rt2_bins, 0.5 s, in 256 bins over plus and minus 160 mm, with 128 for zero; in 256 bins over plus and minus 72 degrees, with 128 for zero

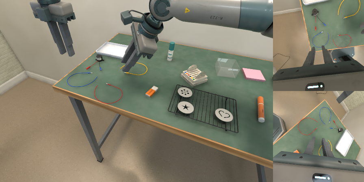R 599 162 103, 13 48 -87, 87 36 33, 30. L 585 389 140, -1 0 -100, -18 -98 0, 30. Camera 136 19 427, 70 15 -69, 21 -98 0

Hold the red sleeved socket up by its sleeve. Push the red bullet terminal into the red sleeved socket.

0 117 157 101 154 157 94 196 185 119 81 128 128 118 195
